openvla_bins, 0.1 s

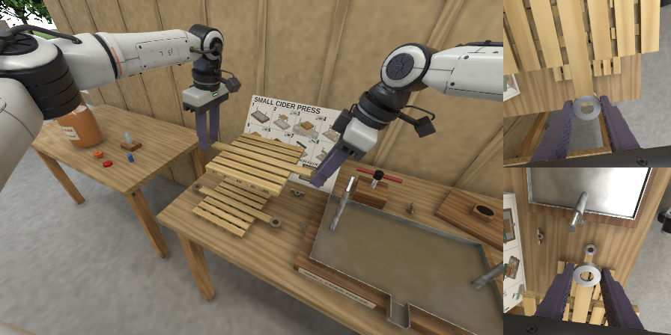R 164 18 488, -29 64 71, -47 55 -69, 40. L -129 -78 610, -12 74 66, -48 54 -69, 40. Base. Head 20 38. Camera 1297, 0 -79 -62

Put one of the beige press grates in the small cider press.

140 122 117 129 127 130 1 139 122 116 125 131 121 59 128 128 128 128 128
